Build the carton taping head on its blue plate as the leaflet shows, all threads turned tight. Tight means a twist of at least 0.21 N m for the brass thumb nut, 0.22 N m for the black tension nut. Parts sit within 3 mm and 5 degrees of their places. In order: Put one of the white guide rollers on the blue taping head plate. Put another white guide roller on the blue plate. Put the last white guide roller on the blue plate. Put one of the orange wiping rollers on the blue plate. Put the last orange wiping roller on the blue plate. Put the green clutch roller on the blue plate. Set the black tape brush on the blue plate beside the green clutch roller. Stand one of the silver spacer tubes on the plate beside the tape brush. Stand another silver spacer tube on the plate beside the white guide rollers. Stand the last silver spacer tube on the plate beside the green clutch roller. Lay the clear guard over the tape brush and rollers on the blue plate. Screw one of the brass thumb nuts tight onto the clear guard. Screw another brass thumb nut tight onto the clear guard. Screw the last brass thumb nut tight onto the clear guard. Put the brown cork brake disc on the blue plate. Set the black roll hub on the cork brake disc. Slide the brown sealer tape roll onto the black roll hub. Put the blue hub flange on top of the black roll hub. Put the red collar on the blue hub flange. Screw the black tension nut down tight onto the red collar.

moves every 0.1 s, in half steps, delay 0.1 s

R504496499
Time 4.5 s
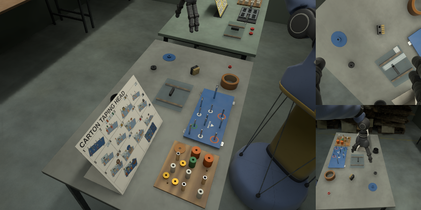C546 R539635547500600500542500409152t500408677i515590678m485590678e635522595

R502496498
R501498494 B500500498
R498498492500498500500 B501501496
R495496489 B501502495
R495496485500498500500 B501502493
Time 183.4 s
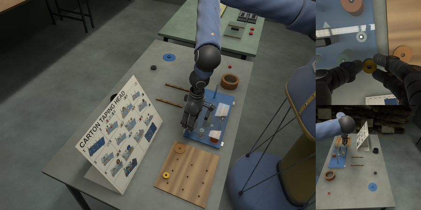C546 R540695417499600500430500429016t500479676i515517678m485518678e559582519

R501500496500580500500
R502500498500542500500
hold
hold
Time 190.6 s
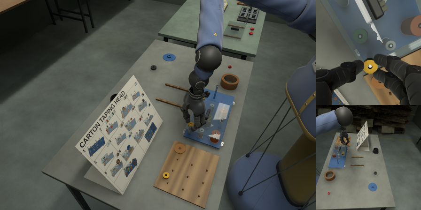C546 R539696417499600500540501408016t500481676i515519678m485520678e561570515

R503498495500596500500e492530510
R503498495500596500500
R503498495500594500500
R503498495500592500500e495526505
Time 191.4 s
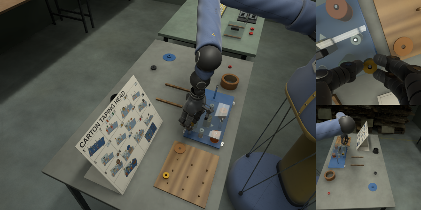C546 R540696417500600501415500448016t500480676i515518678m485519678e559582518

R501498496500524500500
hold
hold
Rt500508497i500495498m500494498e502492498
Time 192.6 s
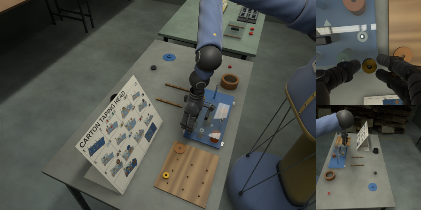C546 R540696417500600501455500411028t500474677i515524678m485526678e561573515

R500498498500406500500
R500498498500408500500
R498498500500410500500
R500496498500412500500
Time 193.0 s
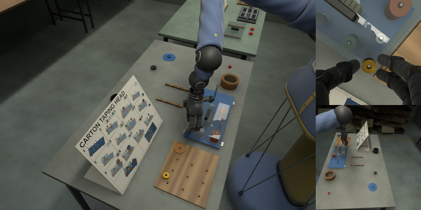C546 R539696417500600501532501405030t500473677i515525678m485526678e562566513

R499498496500408500500
R501498496500404500500
R499498496500402500500
R499498496500402502500e508470482
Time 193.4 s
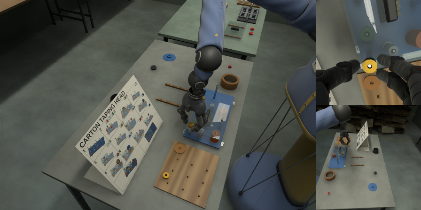C546 R538696417500600500587500450030t500473677i515525678m485526678e564561510

R501498496500402500500
R503496495500402500500e512466479
R503498495500402500500
R503496495500402500500
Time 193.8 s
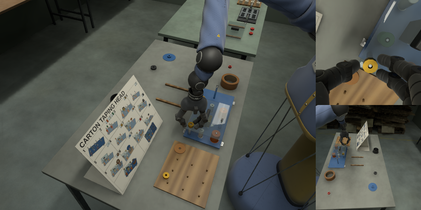C546 R538696416499600501597500522030t500473677i515525678m485526678e567553505

R503498497500400500500e512472479
R503498497500402500500
R503498495500402500500
R503496495500402500500e513468475
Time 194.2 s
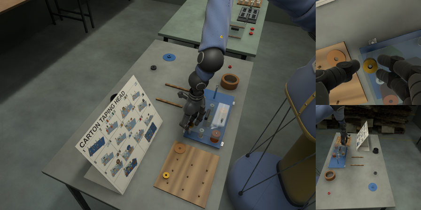C546 R539696415500600501556500583030t500473677i515525678m485526678e569547500

R503496497500402500500
R504496499500402500500
R504498499500402500500e516472472
R504498499500402500500
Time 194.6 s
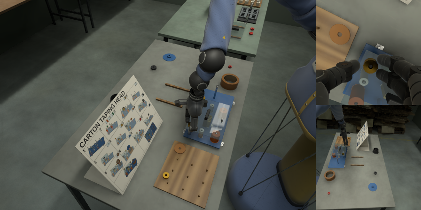C546 R539696415499600501484499599030t500473677i515525678m485526678e573539493

R506498499500402500500
R504498501500400500500e518472469
R504498501500402500500
R504496501500402500500
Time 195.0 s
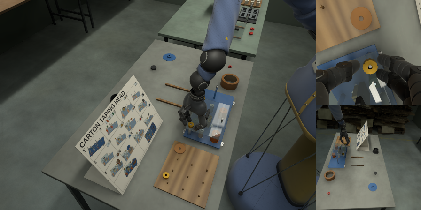C546 R540696416499600501421499561030t500473677i515525678m485526678e578532486

R502498502500408500500e517478466
R502498500500442500500
hold
hold
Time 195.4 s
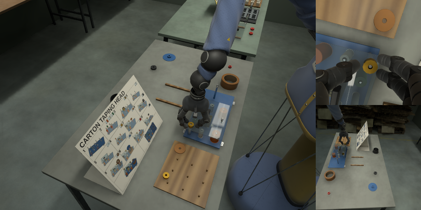C546 R540696416499600500402499521030t500473677i515525678m485526678e581528481

hold
R500496498t500506500i500495500m500495500
hold
R502498498500502500500t500506500i500495500m500495500
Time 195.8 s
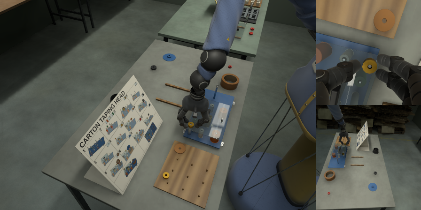C546 R540696416499600500402499522023t500477677i515522678m485523678e581528481

R502498498500504500500t500501500i500495500m500495500
R502498498500508500500i500495500m500495500e490512510
R502498498500514500500t500502500i500499500m500499500e483522524
R502500498500530500500t500508497i500497498m500497498e474534539
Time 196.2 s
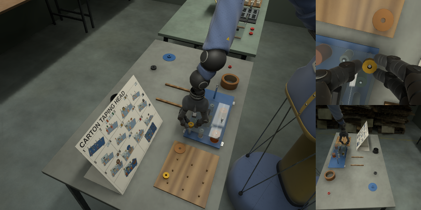C546 R540696416499600500403499526019t500477677i515519679m485520679e580529483

R502500498500550500500t500513495i500494497m500493497e465552555
R501498496500572500500t500513495i500492497m500491497e462560560
R499498496500590500500t500511496i500493498
R499498496502596500500t500512496i500492498m500490497
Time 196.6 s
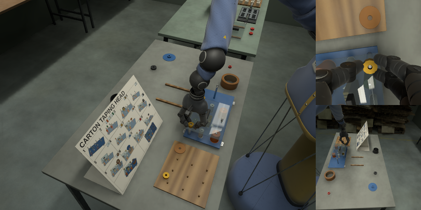C546 R540696416500600500431500572016t500480676i515518677m485519678e572541496

R499498496502598500500t500513495i500492497m500490496
R499498496500598502500
R500498498500598502500e485534524
R500498498500598500500
